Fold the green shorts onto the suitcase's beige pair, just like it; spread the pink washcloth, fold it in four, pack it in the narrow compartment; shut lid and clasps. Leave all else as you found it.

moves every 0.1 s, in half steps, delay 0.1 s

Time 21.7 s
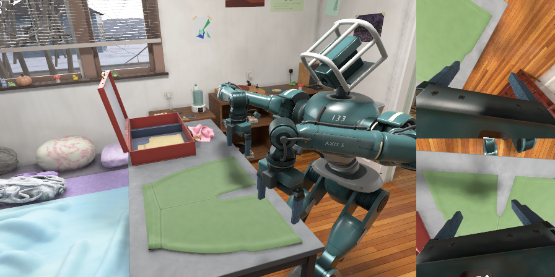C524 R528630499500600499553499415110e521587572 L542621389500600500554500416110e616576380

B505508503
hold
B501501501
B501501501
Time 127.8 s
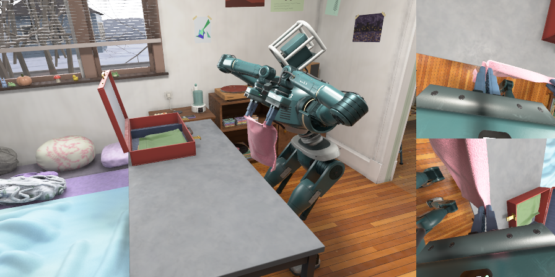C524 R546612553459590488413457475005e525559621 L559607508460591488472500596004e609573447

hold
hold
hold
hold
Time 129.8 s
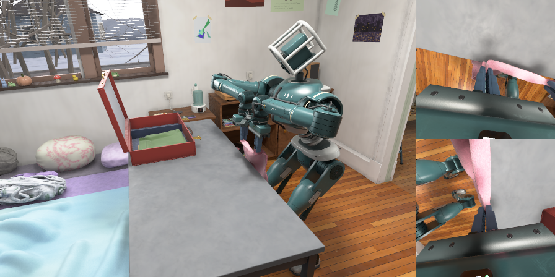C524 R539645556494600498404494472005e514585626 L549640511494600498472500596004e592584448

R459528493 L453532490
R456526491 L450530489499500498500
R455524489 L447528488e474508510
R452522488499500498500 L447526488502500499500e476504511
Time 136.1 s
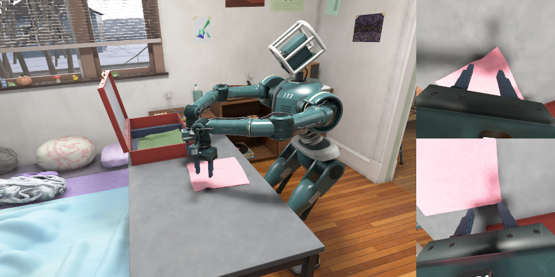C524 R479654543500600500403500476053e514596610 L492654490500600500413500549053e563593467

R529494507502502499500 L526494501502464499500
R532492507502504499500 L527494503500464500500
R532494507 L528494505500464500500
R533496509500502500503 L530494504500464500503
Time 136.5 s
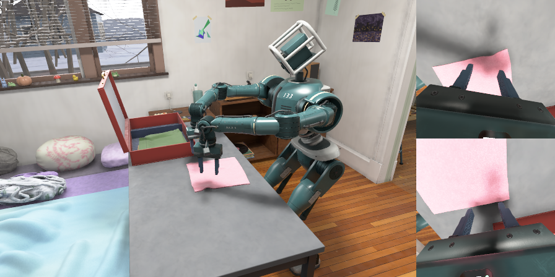C524 R484653544500600500402500478056e513595614 L496653490500600500404500527056e567591464

R535496510 L531496503502464499500
R537498509500502500500 L531498503501464497500
R538498510 L532498505499464498500
R538500510500502500500 L532498505500466500500e520486486
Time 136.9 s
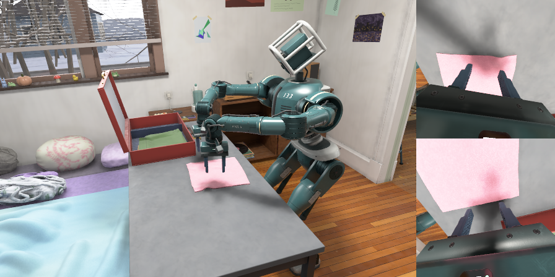C524 R493651546500600500402500480059e513594619 L503652491500600500400500497059e571590460

R525498507 L520500503500478500500e514488492
L507500501e505496497
Le499506498
L500500500
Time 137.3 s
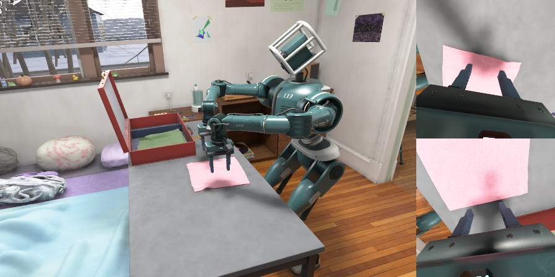C524 R498651548499600500402499480059e513593622 L508651492500600500402500480059e574588458

hold
hold
hold
R501518497 L502518503
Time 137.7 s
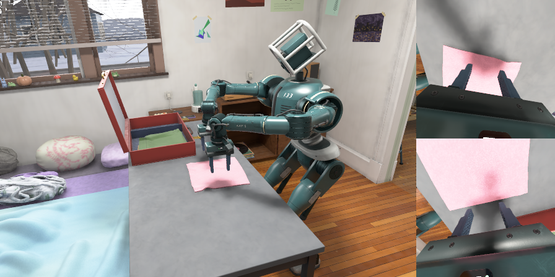C524 R498651548500600500402500481059e513593622 L508651492500600500402500481059e574589458

R502534496500500500497 L504536507500500500497
R504540495 L505544509
R504536495 L505538509
R502534496 L506536506
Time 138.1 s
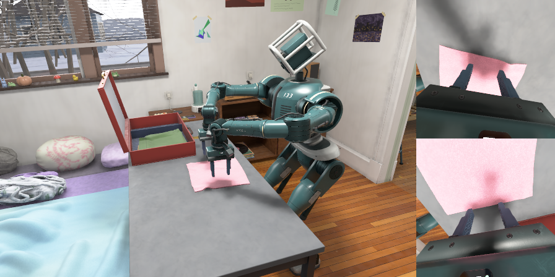C524 R498658547500600500402500481056e512596621 L509658493500600500402500481056e573592458

R501532497500500500496 L503534505500498500497e498508501
R501526497 L502530503
R502524499500498500500 L502524503
R500522500 L501524502
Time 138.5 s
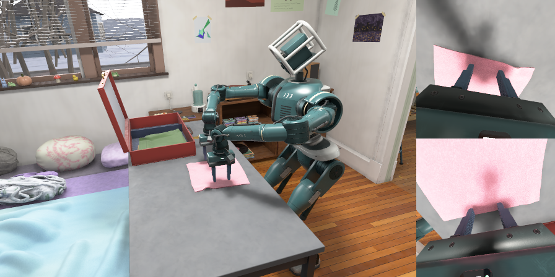C524 R499664546500600500402500480052e512599620 L509665494500600500402500480053e573594458

R500522500 L501522502
R500518500 L500518500
R500516500 L500516500
R500514500 L500514500
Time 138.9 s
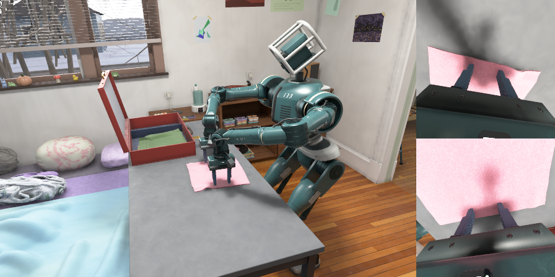C524 R499668546500600500402500480052e512601619 L510670495500600500402500480053e572596458

R500512500 L500512500
hold
R500506500
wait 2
R500506500499500498493 L500506500500500500492
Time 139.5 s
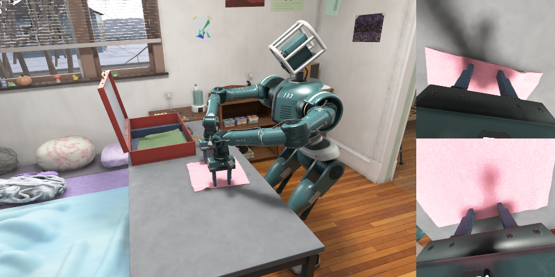C524 R499670546499600500402500480051e512602619 L510671495500600500402500480053e572597458

hold
hold
hold
R501506502500500500494 L500506500502500499494
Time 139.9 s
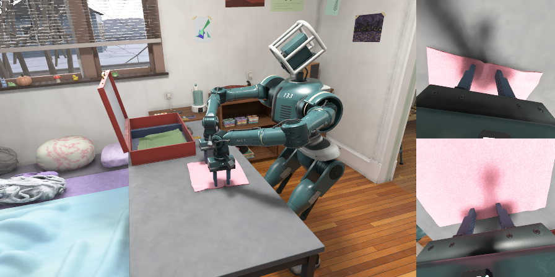C524 R499670546500600500402500480045e512603619 L510671495500600499402500480045e572597458

hold
hold
hold
R498506501502500499493 L499506498500500500493
hold
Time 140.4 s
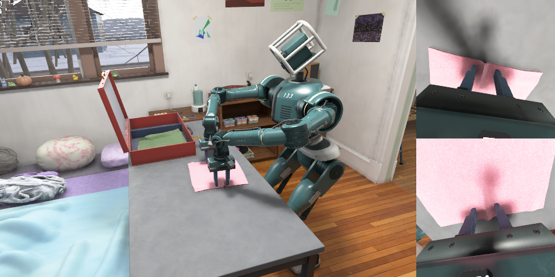C524 R499670546500600499402500480039e512603620 L509671495500600500402500480039e572597458

hold
hold
R500506500500500500494 L502506499500500500494
hold
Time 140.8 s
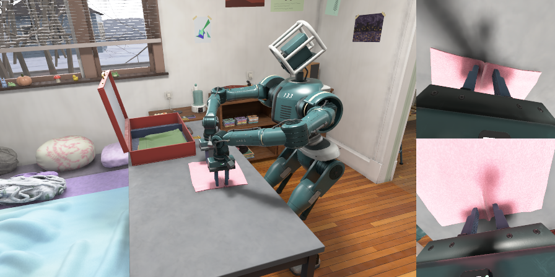C524 R499670546500600500402500480028e512603619 L509671495500600500402500480028e572597458

hold
hold
R500506500500500500493 L500506500499500498493
hold
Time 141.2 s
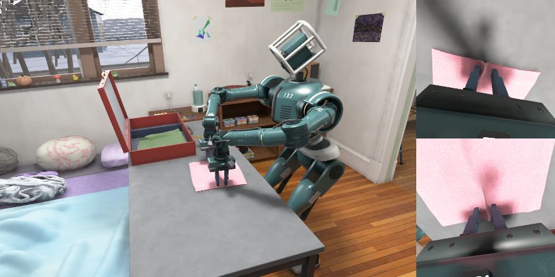C524 R499670546500600500402500480022e512603619 L509671495500600500402500480022e572597458

hold
hold
R499506503502500499493 L500506500502500499493
hold
R500506500
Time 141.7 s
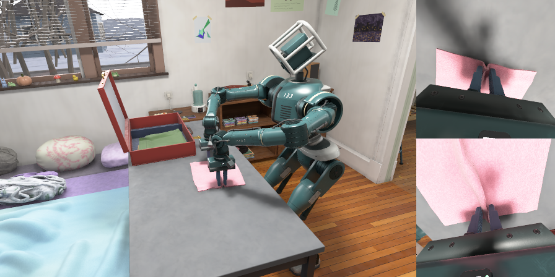C524 R499670546500600500402500480013e512602619 L509671495500600500402500480014e572597458

hold
R500506500500500500493 L499506498500500500493
R500506500500500500493 L499506498500500500493
hold
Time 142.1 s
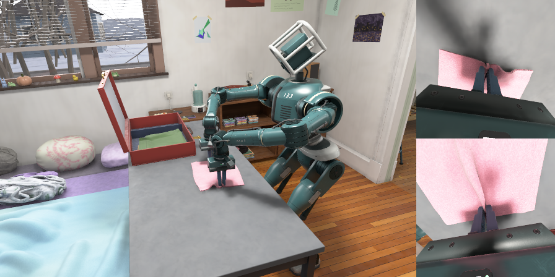C524 R499670546499600500402499480006e512602619 L509671495500600500402500480007e572597458

hold
hold
R501506502499500498490
hold
hold
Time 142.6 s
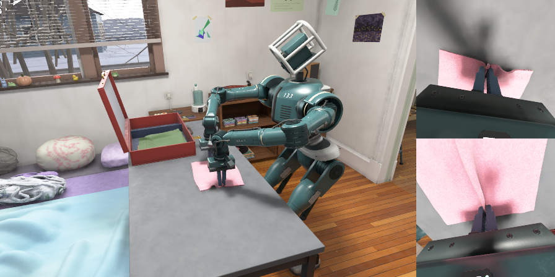C524 R499670546500600499402499480004e512602619 L509671495500600500402500480007e572597458

hold
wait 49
R501488502502500499500 L503486501
R503468501 L504468500
R505454501 L507454501500498500500
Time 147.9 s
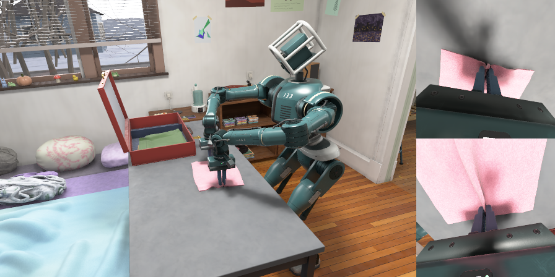C524 R499668546500600500402500480004e512602620 L510669495500600500402500480007e572597458

R508450502500498500500 L510450501e512472493
R508446502 L513446502500498500500e510466497
R511444503500498500500 L516442504500496500500
R517442506502496499500 L522442506
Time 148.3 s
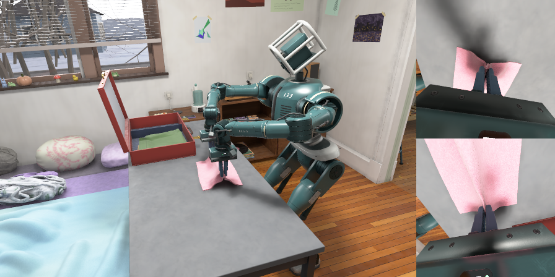C524 R501657547500600500402500479004e512597621 L512658495500600500402500479007e574591457

R520440507 L527442507500496500500
R523446508500496500500 L530446508
R526454508e504466511 L533454509499498498500
R528464509500496500500e504472511 L536464511499496498500
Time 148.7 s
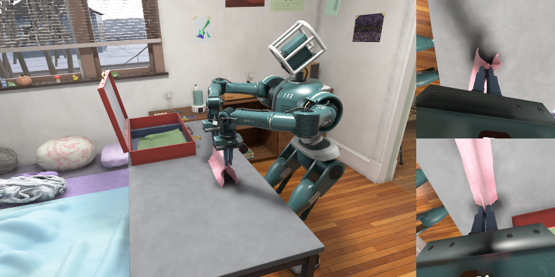C524 R505645548500600500403500476004e513591623 L518646497500600500403500476007e579586455

R534470511 L541470511
R542474513502496499500 L546476513500496500500
R547478514 L552480514
R552484514500496500500 L557484516500496500500e530486488
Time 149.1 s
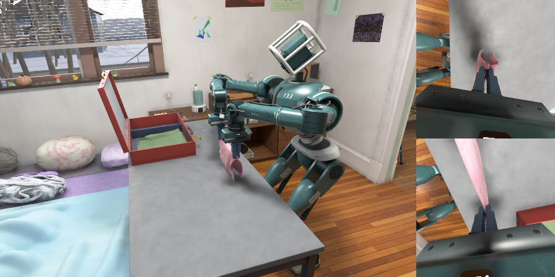C524 R513639551500600500403500474004e514585626 L527640500500600500404500474007e584584452

R552490514 L556488517
R534496511 L535494510
L514500504
hold
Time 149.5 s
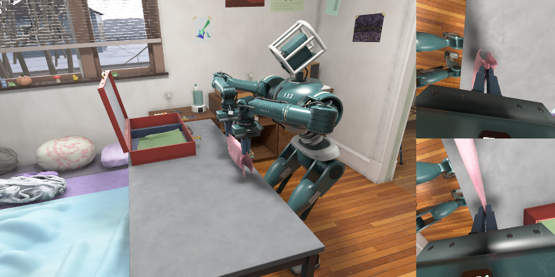C524 R522637553499600500404499473004e514583628 L536637503499600500404499472007e589582450

hold
R500500500500498500500
hold
hold
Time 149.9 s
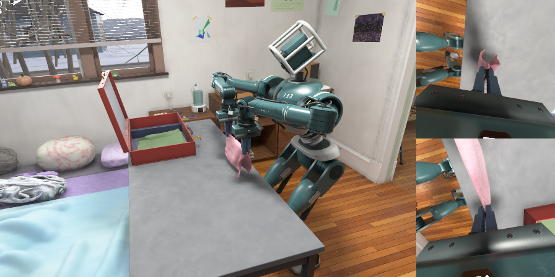C524 R522637553500600500404500472004e514583628 L536638503500600500404500472007e589582450

hold
hold
hold
hold
